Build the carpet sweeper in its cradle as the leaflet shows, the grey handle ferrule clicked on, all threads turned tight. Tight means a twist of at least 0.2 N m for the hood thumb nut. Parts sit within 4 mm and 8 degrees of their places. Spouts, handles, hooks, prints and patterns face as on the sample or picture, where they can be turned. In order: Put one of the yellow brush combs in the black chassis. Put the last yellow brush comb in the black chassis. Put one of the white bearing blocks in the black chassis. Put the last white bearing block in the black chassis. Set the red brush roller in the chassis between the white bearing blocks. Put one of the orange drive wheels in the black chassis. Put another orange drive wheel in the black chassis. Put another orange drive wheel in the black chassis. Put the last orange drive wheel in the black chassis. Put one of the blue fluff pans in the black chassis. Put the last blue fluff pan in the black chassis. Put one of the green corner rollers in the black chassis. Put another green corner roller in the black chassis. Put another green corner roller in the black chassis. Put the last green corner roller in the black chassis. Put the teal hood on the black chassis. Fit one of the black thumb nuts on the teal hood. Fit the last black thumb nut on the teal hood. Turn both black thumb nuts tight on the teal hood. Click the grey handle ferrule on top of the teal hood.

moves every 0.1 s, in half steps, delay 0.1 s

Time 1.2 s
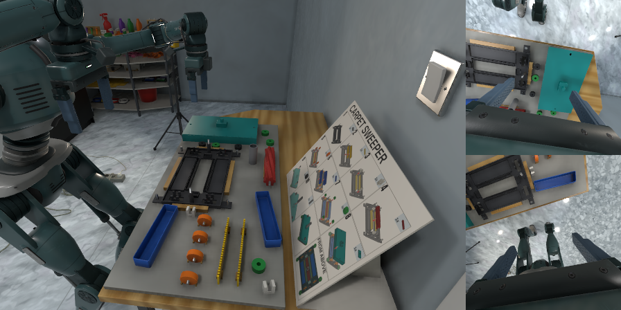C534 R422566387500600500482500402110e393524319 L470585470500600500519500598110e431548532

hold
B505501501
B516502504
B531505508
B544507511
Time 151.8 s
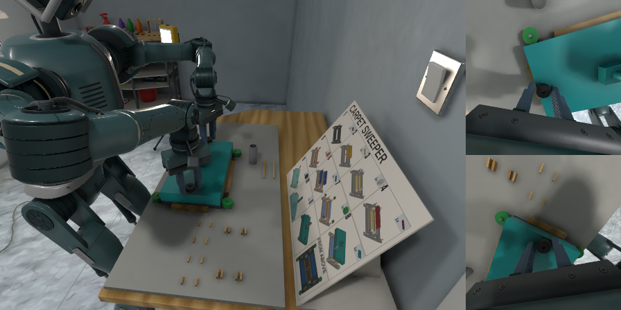C534 R471619388500600500422500438034e443543321 L478619451500600500450500413034e468563526

R500500500498398499500 L501500498501398498500
R500502500500398500500 L500500500500398500500e500500500
R500500500500396500500 L498500499500396500500
R500498500500396500500e500498500 L500500500500396500500
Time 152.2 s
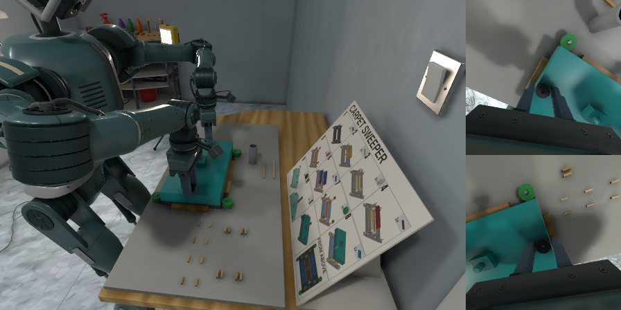C534 R471619388500600500489500401034e443544321 L478619451500600500526500403034e468563526

R500500500500398500500 L500500500500398500500
R500500500500398500500 L499500502500396500500
R501500498500404500500e498496499 L500500500500404500500
R501500498501440498500 L500500500500440500500
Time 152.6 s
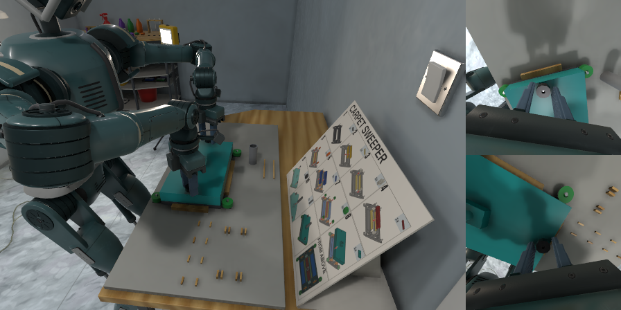C534 R471619388500600500562500422034e443544321 L478619451500600500587500450034e468565526

R500500500500478500500
L500500500
R499500502500502500466 L500502500500500500466
hold
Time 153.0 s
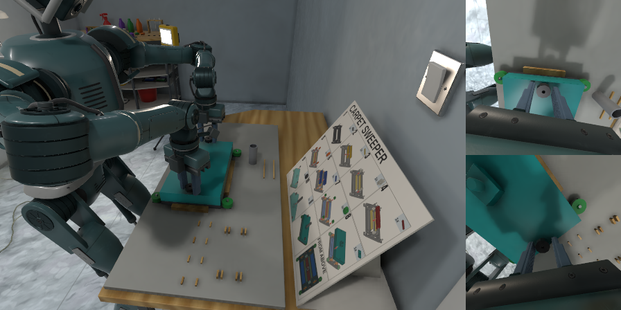C534 R471619388500600500581500442034e443543321 L478619451500600500597500475034e468566526

R500500500 L500500500
hold
R501500498500502500500 L500500500500504500500
R501502498500514500500 L500500500500516500500e502492496
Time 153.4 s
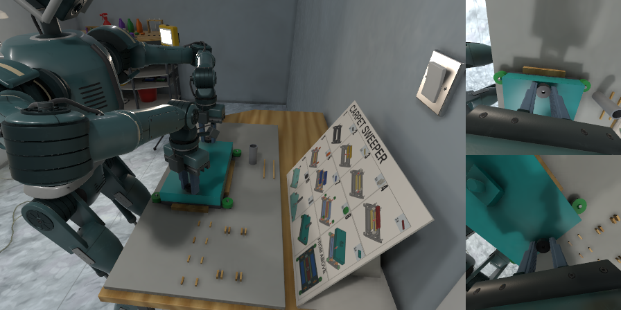C534 R471619388500600500581500441025e443543321 L478619451500600500597500475026e468566526

R501502498500534500500 L500502500500534500500
R501502498500564500500 L500502500500564500500
R501502498500592500500 L500502500500590500500
R501502498500602500500 L500502500500600500500
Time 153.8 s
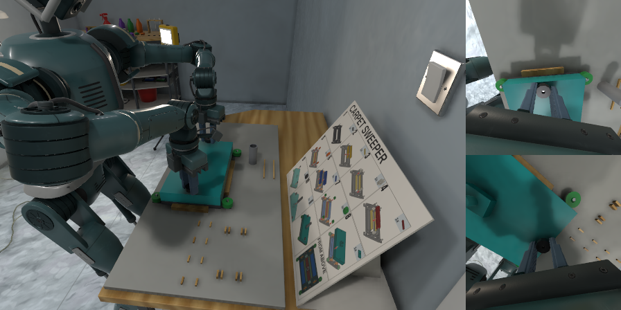C534 R471619388500600500562500422025e443543321 L478619451500600500586500449026e468565526

R501502498499604502500e501498503 L500502500500604500500
R501502498499604502500 L500502500500604500500
R501502498500604500500 L500502500500602500500e502486501
R501502498500604500500 L500502500500604500500
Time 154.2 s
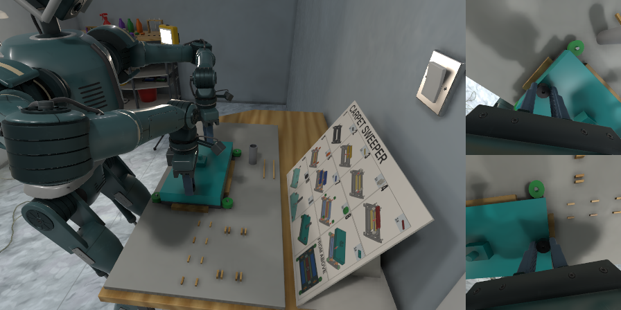C534 R471619388500600500489500401025e443543321 L478619451500600500526500403026e468564526

R501502498499606502500e501492503 L500502500500604500500
R501502498501606503500 L500502500500604500500
R501502498502604501500 L500502500500604500500
R501502498500604500500 L500502500500602500500
